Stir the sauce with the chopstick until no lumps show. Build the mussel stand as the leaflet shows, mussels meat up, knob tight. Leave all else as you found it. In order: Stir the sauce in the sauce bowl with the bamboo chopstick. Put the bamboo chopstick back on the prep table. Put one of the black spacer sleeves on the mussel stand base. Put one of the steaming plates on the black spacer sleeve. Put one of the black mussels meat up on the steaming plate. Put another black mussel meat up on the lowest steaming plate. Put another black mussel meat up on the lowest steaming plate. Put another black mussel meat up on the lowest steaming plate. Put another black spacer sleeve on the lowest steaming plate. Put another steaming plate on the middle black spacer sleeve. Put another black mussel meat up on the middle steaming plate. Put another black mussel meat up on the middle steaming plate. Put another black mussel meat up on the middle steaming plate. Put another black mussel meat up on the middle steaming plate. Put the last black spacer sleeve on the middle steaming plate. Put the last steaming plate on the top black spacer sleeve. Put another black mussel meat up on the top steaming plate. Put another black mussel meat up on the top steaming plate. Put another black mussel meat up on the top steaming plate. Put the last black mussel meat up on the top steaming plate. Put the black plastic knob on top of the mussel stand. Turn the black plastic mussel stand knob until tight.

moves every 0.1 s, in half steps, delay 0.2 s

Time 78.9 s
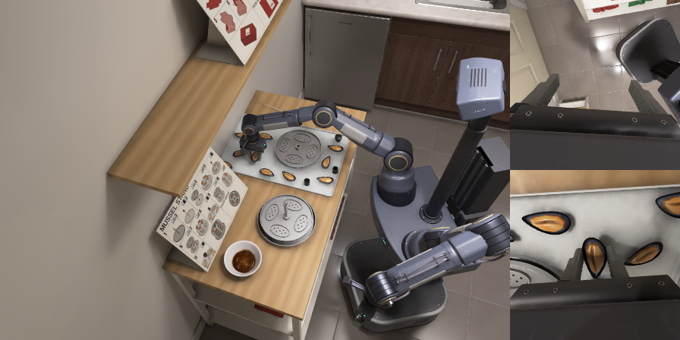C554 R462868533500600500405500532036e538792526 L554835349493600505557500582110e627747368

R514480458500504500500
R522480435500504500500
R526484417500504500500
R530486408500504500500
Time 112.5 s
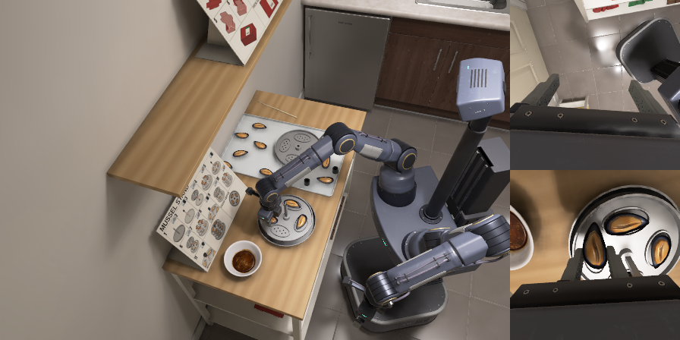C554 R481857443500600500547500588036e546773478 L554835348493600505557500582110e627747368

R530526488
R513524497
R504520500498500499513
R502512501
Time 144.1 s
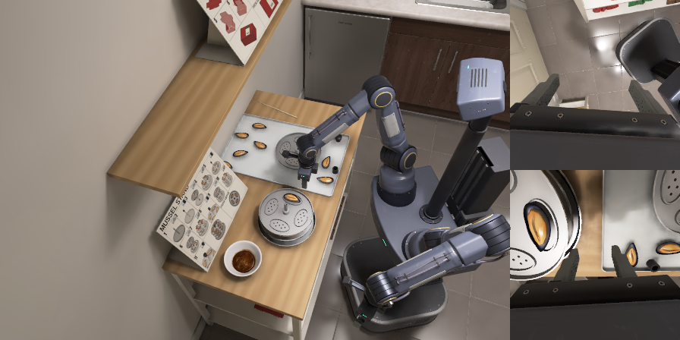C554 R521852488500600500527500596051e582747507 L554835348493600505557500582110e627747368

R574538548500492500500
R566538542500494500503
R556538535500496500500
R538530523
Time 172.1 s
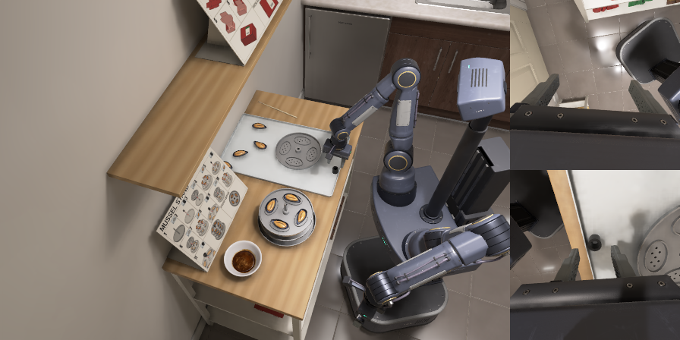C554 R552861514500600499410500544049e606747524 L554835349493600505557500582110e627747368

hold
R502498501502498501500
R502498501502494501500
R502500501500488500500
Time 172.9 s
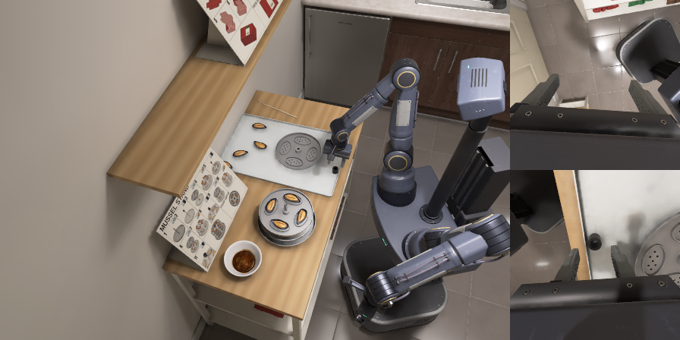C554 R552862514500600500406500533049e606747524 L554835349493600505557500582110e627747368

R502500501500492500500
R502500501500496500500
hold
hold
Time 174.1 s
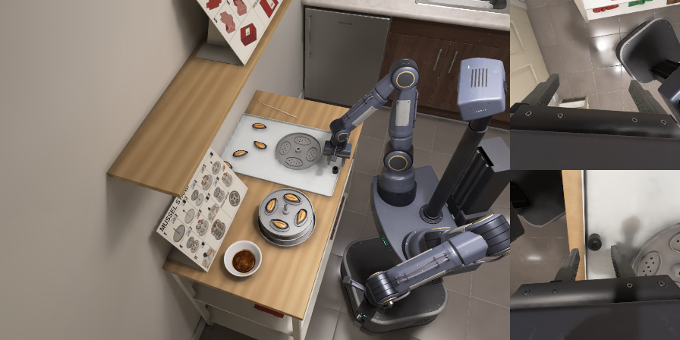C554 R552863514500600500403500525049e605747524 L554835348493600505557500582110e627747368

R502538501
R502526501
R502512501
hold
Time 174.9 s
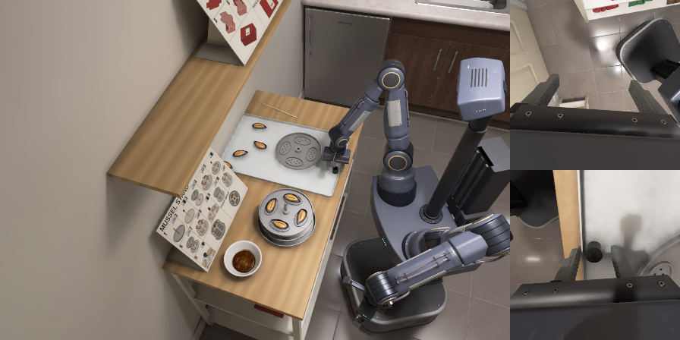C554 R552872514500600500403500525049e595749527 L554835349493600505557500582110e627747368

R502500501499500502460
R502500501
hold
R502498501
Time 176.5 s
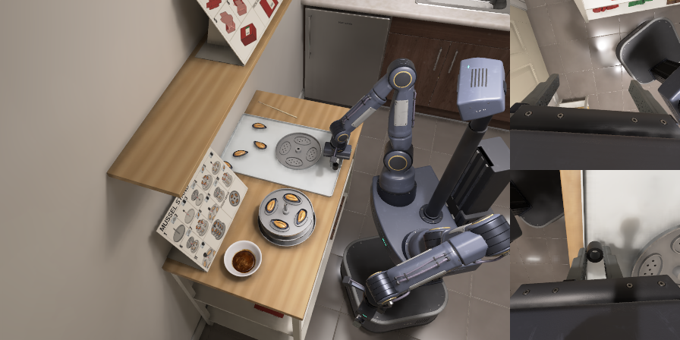C554 R552864514500600500403500525024e603747525 L554835349493600505557500582110e627747368

R474468471500508500500
R460462455500514500500
R446458442500520500500
R439458434500522500500
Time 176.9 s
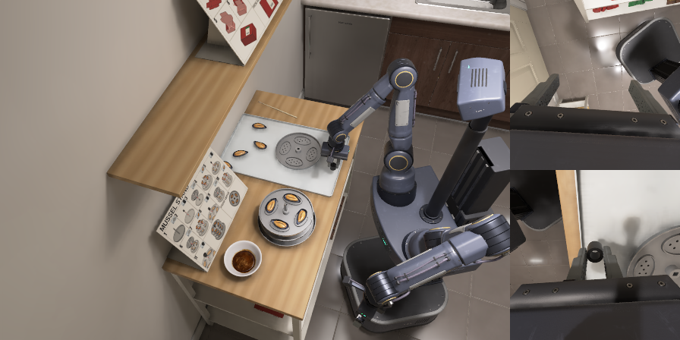C554 R546858508500600500405500531024e602747525 L554835349493600505557500582110e627747368

R437458433500520500500
R437458430500520500500
R435460429497520501500
R435460429497520501500e436516490
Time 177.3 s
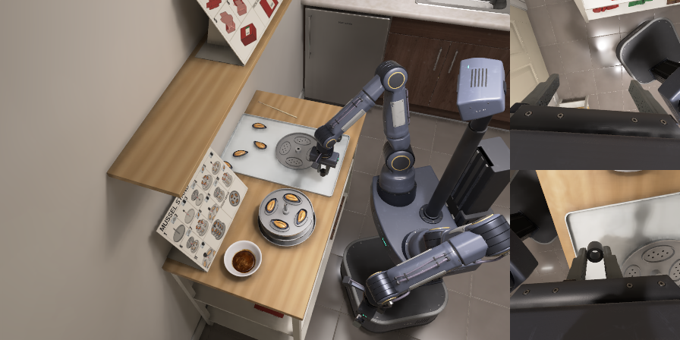C554 R534850496500600501410500544024e594748525 L553835349493600505557500582110e627747368

R437460433500518500500e436518486
R437458433500518500500
R437460433499520502500
R436460432499520502500
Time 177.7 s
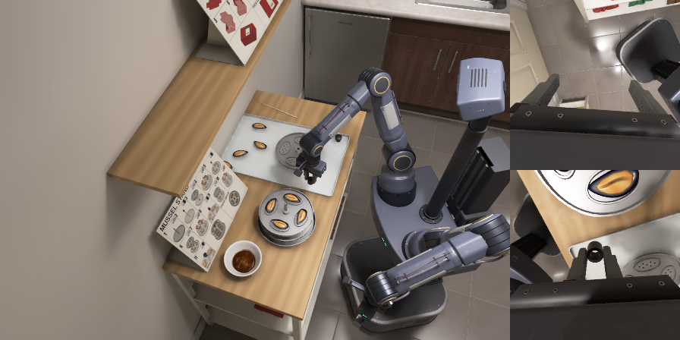C554 R520842480501600500418500557024e580752522 L554835348493600505557500582110e627747368

R436462432500520500500
R437462433500520500500
R442468437499520502500
R449476445499520502500
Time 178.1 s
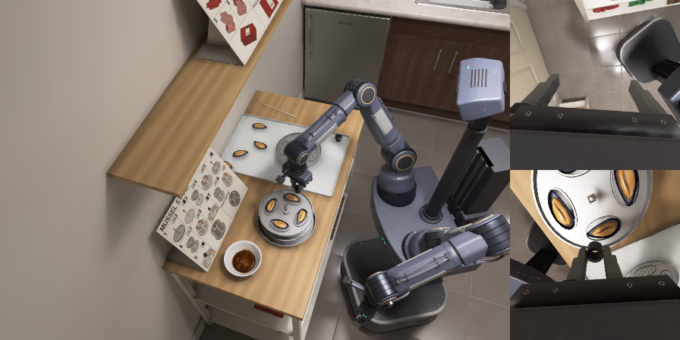C554 R504832463501600500429500570024e563757511 L554835348493600505557500582110e627747368

R463488462499514502500
R479500479499506502500
R491504491
hold
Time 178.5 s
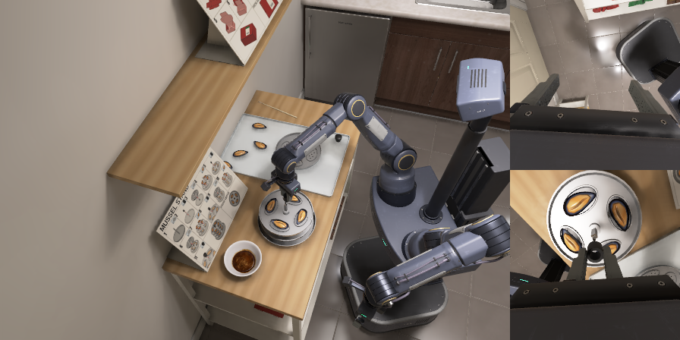C554 R495830454500600500436500577024e556761503 L554835348493600505557500582110e627747368

hold
hold
R504508502
R504520502
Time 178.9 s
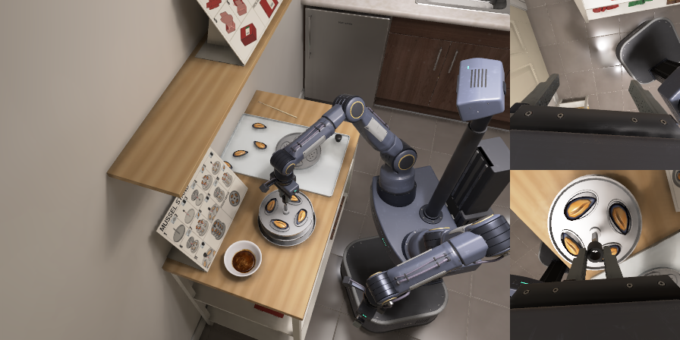C554 R495830454500600500436500577024e556762503 L554835348493600505557500582110e627747368

R501526503
R501530503
R504534502
R502536501
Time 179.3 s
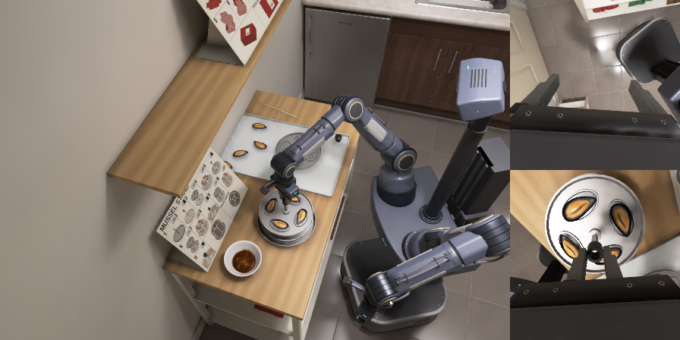C554 R495835454500600500436500577024e555762503 L554835348493600505557500582110e627747368

R502540501
R502542501
R504534502
R504524502501500498522
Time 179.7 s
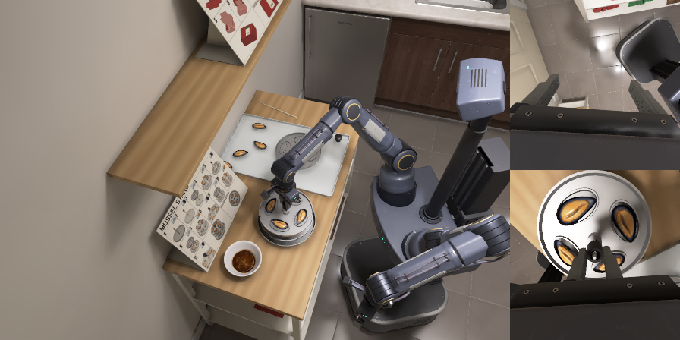C554 R494843454500600500436500577024e553764503 L554835348493600505557500582110e627747368

hold
R504502502
hold
hold
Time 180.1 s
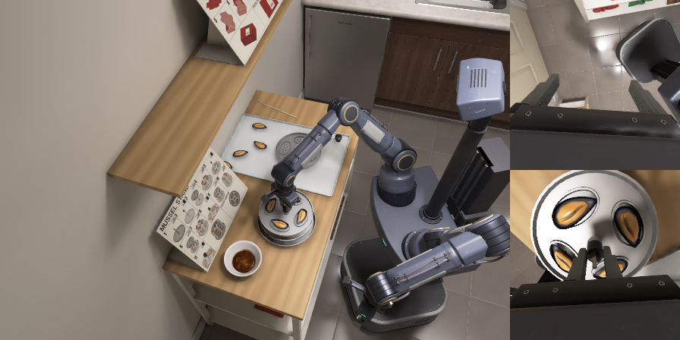C554 R495848454500600500436500577038e552765502 L554835348493600505557500582110e627747368

hold
hold
hold
R510492507
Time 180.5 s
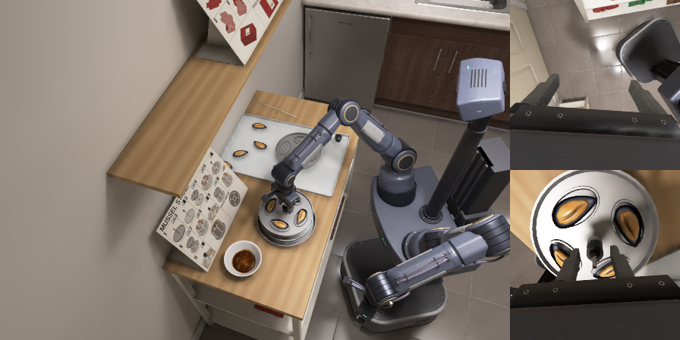C554 R495848454500600500436500577046e552765502 L554835348493600505557500582110e627747368

R519484516
R529466528
R536458540
R532476565
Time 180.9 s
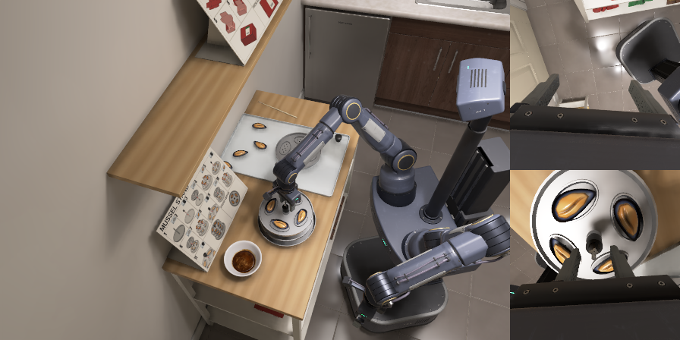C554 R497845456500600500436500577046e553764504 L554835348493600505557500582110e627747368

R521502591500500500500
R514518601
R513522603e530494551
R515524599
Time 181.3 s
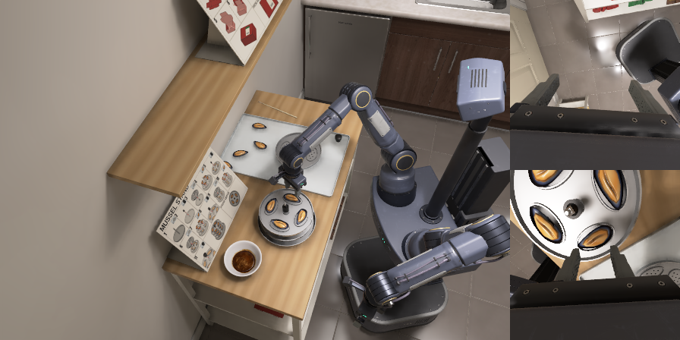C554 R503842472500600500436500577046e563758513 L554835348493600505557500582110e627747368

R515524599
R517522600
R516524602
R515524599
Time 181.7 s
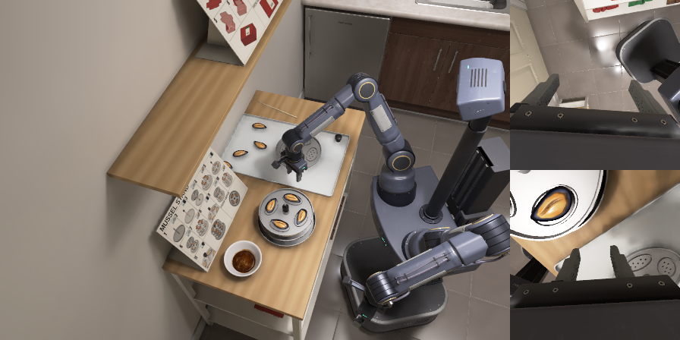C554 R505848493500600500436500577046e570757522 L554835348493600505557500582110e627747368

R515524599
R515522599
R514524601
R515524599
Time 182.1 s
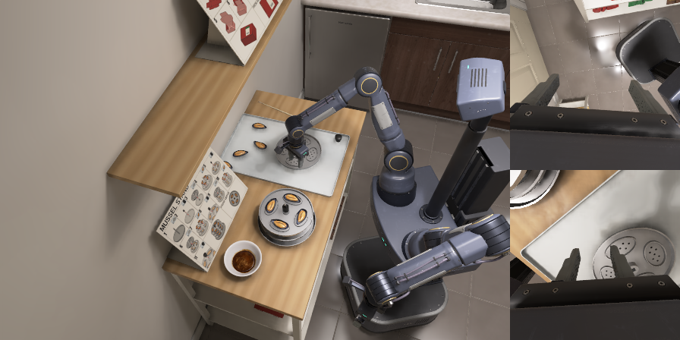C554 R508853515500600500436500577046e575756528 L554835349493600505557500582110e627747368

R515526595
R513528589
R512528575
R510524552
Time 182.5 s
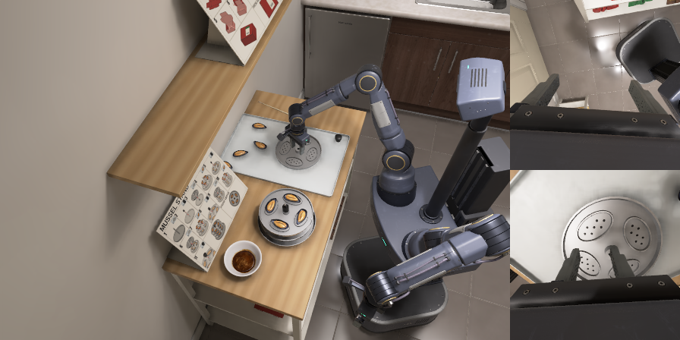C554 R511859537500600500436500577046e577757533 L554835349493600505557500582110e627747368

R504518527
R504510511
hold
hold
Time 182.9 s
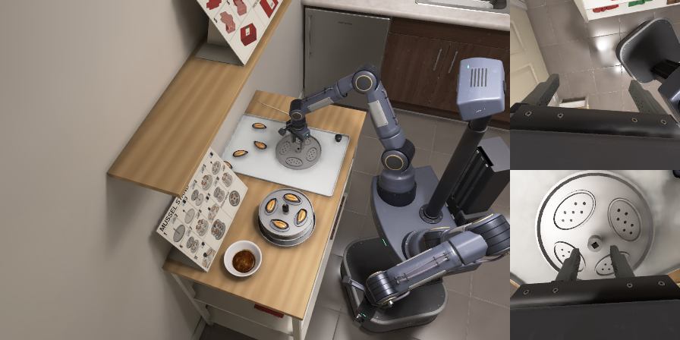C554 R513864546500600500436500577046e576760537 L554835349493600505557500582110e627747368

hold
hold
hold
R501498498
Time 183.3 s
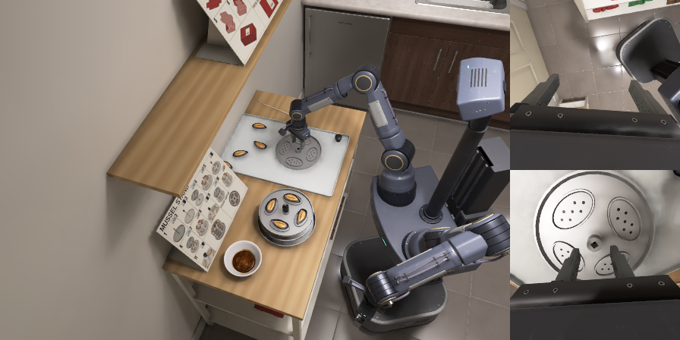C554 R513864547500600500436500577046e576760537 L554835349493600505557500582110e627747368

hold
R501498498
hold
hold
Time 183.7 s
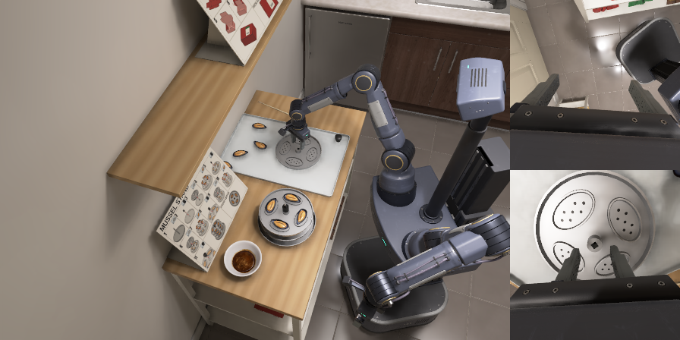C554 R513864546500600500436500577046e576760537 L554835349493600505557500582110e627747368

R503508499
R503522499
R503534499
R503540499
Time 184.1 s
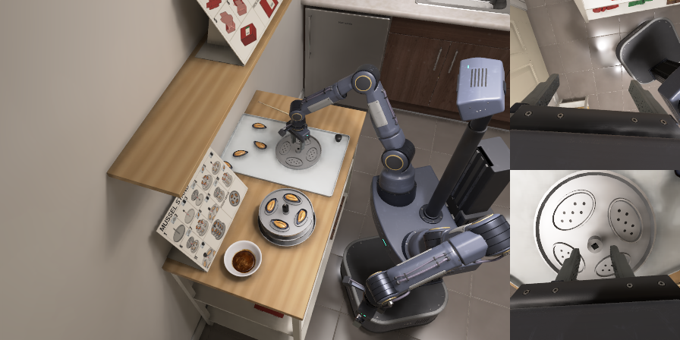C554 R513866546500600500436500577046e575761537 L554835349493600505557500582110e627747368

R502536501
R502526501
R502514501
hold
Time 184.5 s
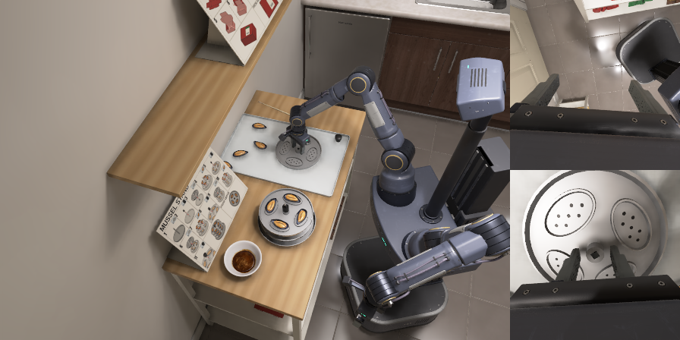C554 R513874546500600500436500577046e572764539 L553835349493600505557500582110e627747368

hold
R503498499500500500460
R503498499500500500460
R503498499500500500460
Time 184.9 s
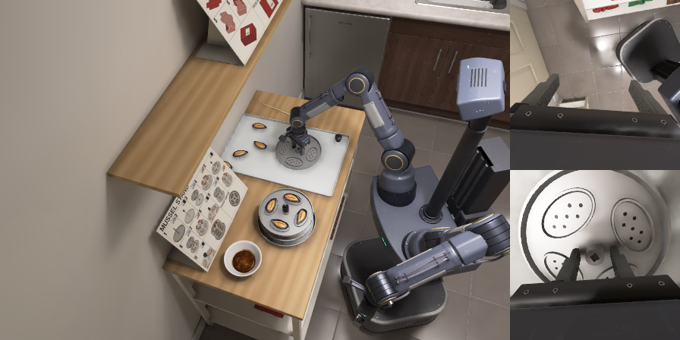C554 R513875546500600500436500577046e571764539 L554835349493600505557500582110e627747368

hold
hold
R502498501500500500468
hold
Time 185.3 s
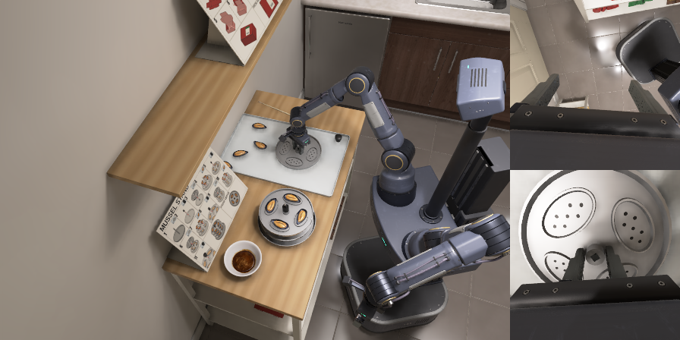C554 R513875546500600500436500577027e571764539 L554835349493600505557500582110e627747368

hold
R501496498
R501486498
R502474501
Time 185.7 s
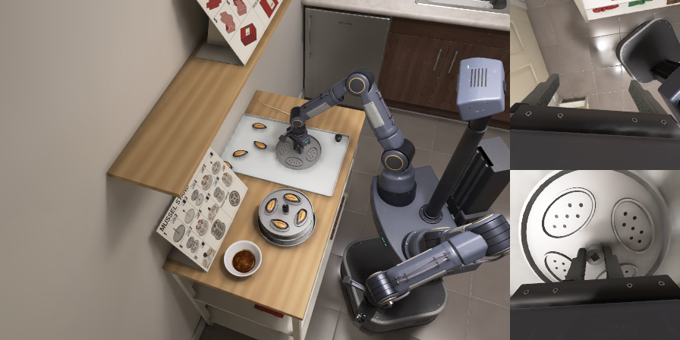C554 R513875546500600500436500577027e571764539 L554835349493600505557500582110e627747368

R502466501
R503466499
R501478498
hold
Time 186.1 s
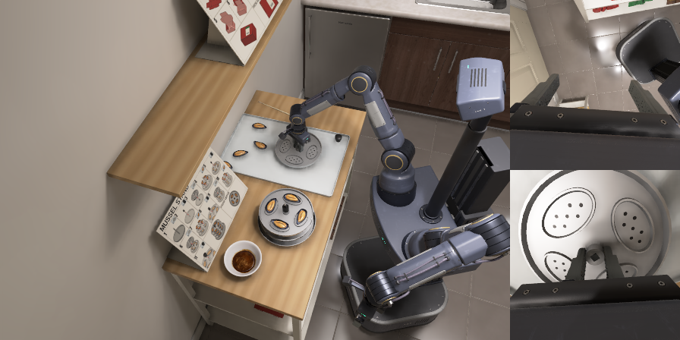C554 R513870546500600500436500577027e573763538 L554835349493600505557500582110e627747368

hold
hold
R501484498
R502468496
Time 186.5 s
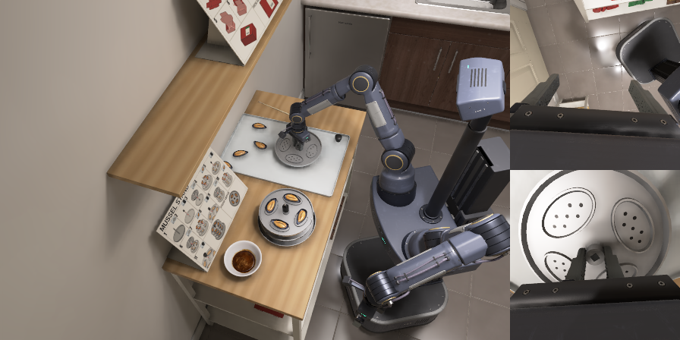C554 R513868546500600500436500577027e574762537 L553835349493600505557500582110e627747368

R500444491501502503500
R499428479
R495418462500502500500
R490420444
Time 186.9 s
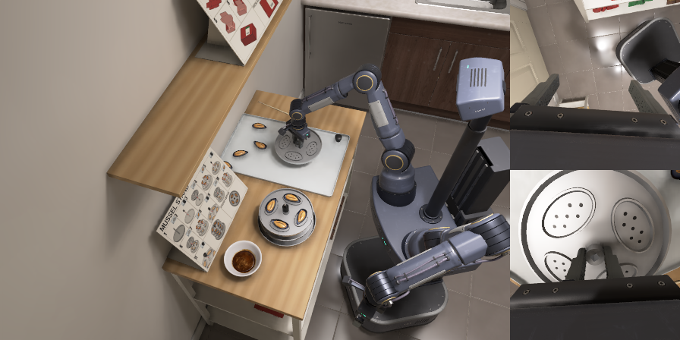C554 R512860545499600500437499578027e577759536 L553835349493600505557500582110e627747368

R486430426500502500500
R487448415500504500500
R484460407
R484468402500502500500
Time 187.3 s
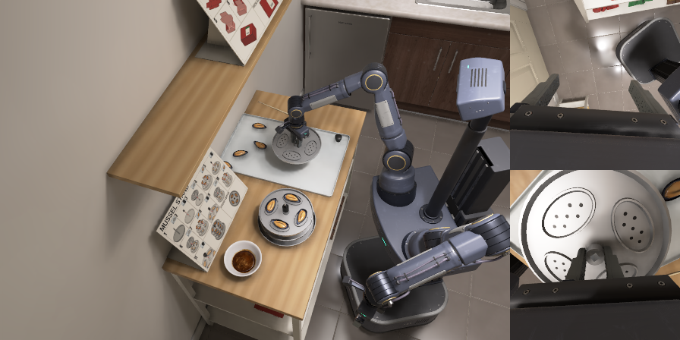C554 R510845531500600500438500579027e582755531 L554835349493600505557500582110e627747368

R484472402e479504489
R482472402497502501500
R484474402
R483474400500502500500
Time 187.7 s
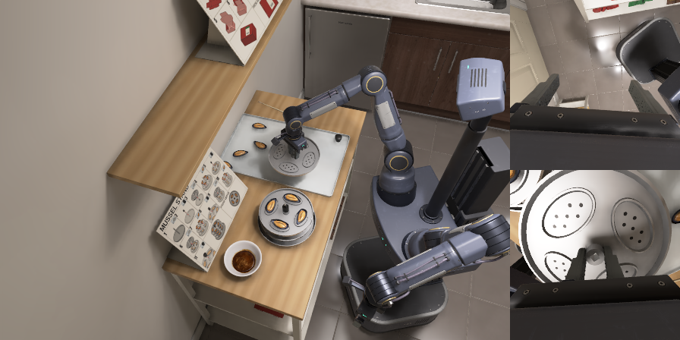C554 R506839510500600501440499580027e579754527 L553835349493600505557500582110e627747368

R482472402
R482472402500502500500
R484472402
R484474402497502501500
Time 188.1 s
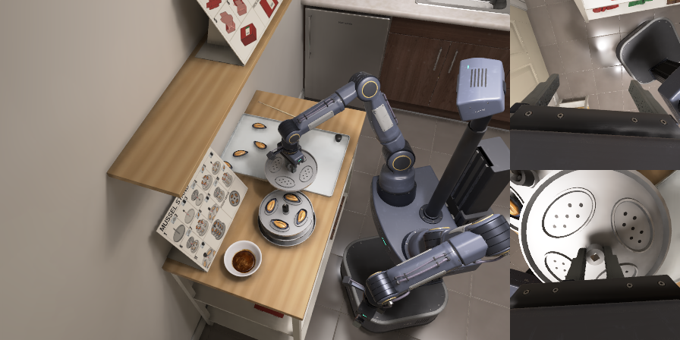C554 R501833486500600501441500581027e569756520 L553835349493600505557500582110e627747368

R482478402
R483482404500502500500
R484496411500502500500
R487508424499502502500
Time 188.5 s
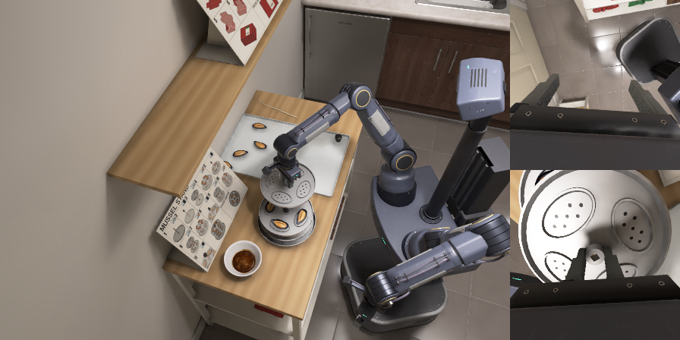C554 R497829467500600500442500582027e563758513 L554835348493600505557500582110e627747368

R494518454
R500518482
R502512496
hold
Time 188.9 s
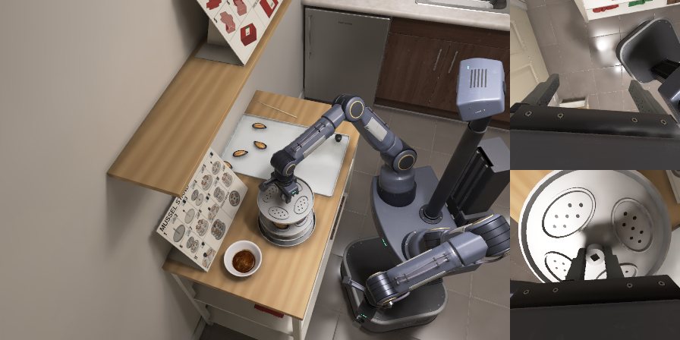C554 R495832453500600500443500582027e555762503 L554835348493600505557500582110e627747368

hold
hold
hold
R503496504
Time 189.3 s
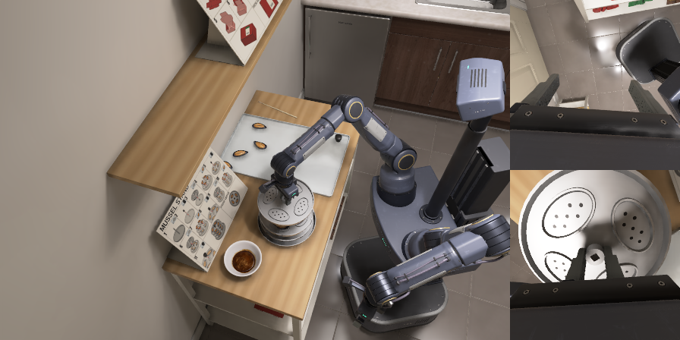C554 R495833453500600500443500582027e555762503 L554835348493600505557500582110e627747368

hold
R503496504
hold
hold
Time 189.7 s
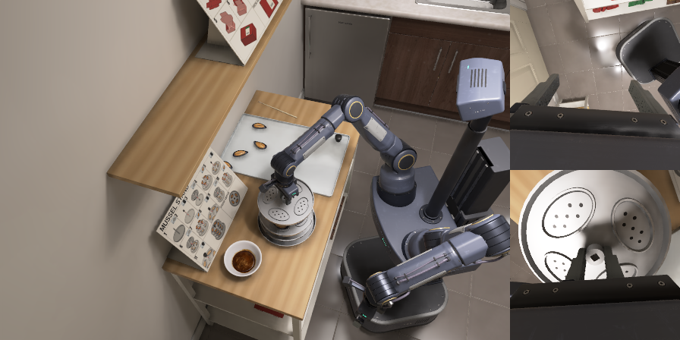C554 R495833454500600500443500582027e555762503 L554835348493600505557500582110e627747368

hold
R502504501500502500500
R502512501
R502516501501500498500
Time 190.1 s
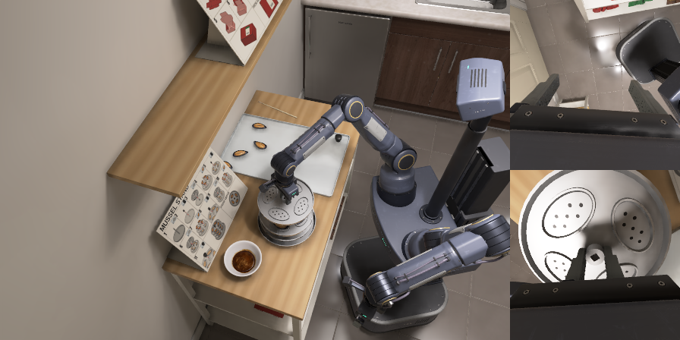C554 R495833454500600500444500583027e555762503 L554835348493600505557500582110e627747368

R502516501
R502516501
R504516502
R503516504
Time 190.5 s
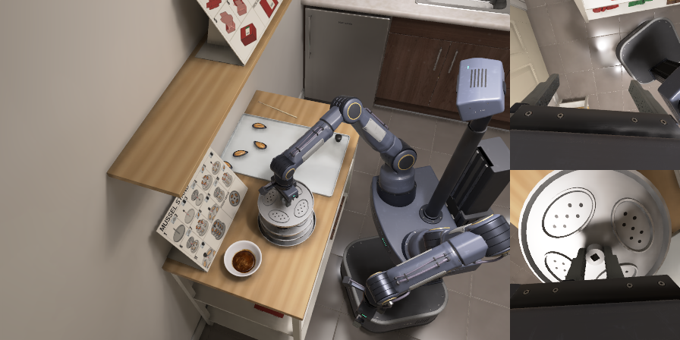C554 R495837454501600500444500583027e554763503 L553835348493600505557500582110e627747368

R501516503
R503518504
R505520503500500500521
R505512503
